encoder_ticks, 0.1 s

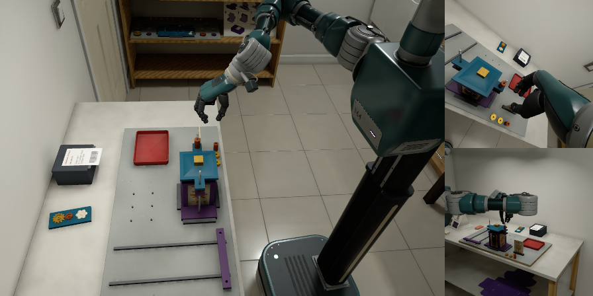R joints 92 72 -98 136 50 -74 77, 448 -200 262, 0 1 -100, 99 -11 0, 22, tips 15 28 125, 24 66 126, 6 65 125, -10 40 66, -21 39 60. Torso joints 784. Base. Camera 609 552 916, -18 -68 -71, -98 20 6
3099,2863,928,3595,2618,1205,2930,22,15,28,125,24,66,126,6,65,125,-10,40,66,-21,39,60,784,0,0,2048

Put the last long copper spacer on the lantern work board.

3110,2783,949,3538,2649,1177,2936,23,15,28,125,24,66,126,6,65,125,-10,40,66,-21,39,59,784,0,0,2048
